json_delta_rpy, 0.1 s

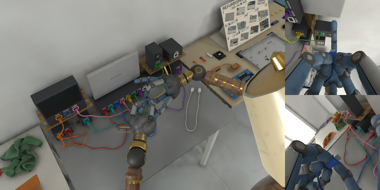R 693 -69 228, 20 97 -16, -4 -16 -99, 15, tips 0 -17 162, 115 0 177, 0 18 162, -115 0 177. L 667 -59 228, 72 -69 3, 54 59 60, 7, tips 0 12 176, 12 0 176, 1 -15 178, -15 1 178. Base. Camera 87 302 1184, 52 -31 -80, -56 -83 -5

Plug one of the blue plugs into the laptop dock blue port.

{"right": {"grip": 0.00}, "left": {"grip": 0.00, "thumb": {"thumb_x": 0.0, "thumb_y": -1.7, "thumb_z": -0.5}, "index": {"index_x": -1.1, "index_y": 0.0, "index_z": -1.0}, "middle": {"middle_x": 0.0, "middle_y": 1.1, "middle_z": -1.0}, "ring": {"ring_x": 1.0, "ring_y": 0.1, "ring_z": -1.0}}}
